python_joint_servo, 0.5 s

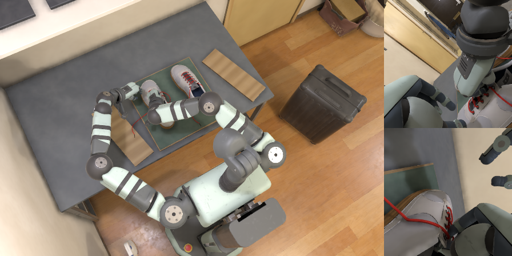R joints 112 -18 54 69 75 10 -17, 571 3 853, 8 -46 -88, 100 9 4, 0, tips 12 35 105, 14 46 106, 5 36 63, -8 34 56. L joints 106 34 66 73 23 -41 -96, 603 85 926, 5 -29 -95, -27 92 -30, 8, tips 12 -24 105, 13 -54 105, 6 -36 62, -8 -34 56. Torso joints 639. Base. Camera -30 280 2260, 27 -23 -94, -51 -86 6
right.servo_j([1.952, -0.315, 0.950, 1.211, 1.313, 0.173, -0.296])
right.gripper.move(0.000)
right.move_thumb(0.012, 0.035, 0.105)
right.move_index(0.014, 0.046, 0.106)
right.move_middle(0.005, 0.036, 0.063)
right.move_ring(-0.008, 0.034, 0.056)
left.servo_j([1.856, 0.594, 1.154, 1.266, 0.400, -0.707, -1.676])
left.gripper.move(0.008)
left.move_thumb(0.012, -0.024, 0.105)
left.move_index(0.013, -0.054, 0.105)
left.move_middle(0.006, -0.036, 0.062)
left.move_ring(-0.008, -0.034, 0.056)
torso.move(0.639)
base.move(0.000, 0.000, 0.000)

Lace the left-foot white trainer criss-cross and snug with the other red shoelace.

right.servo_j([2.001, -0.091, 1.033, 1.439, 1.130, 0.230, -0.306])
right.move_thumb(0.013, 0.046, 0.102)
right.move_index(0.015, 0.034, 0.102)
right.move_middle(0.005, 0.037, 0.060)
right.move_ring(-0.008, 0.034, 0.054)
left.move_index(0.013, -0.054, 0.106)
left.move_middle(0.005, -0.036, 0.062)
left.move_ring(-0.008, -0.033, 0.055)
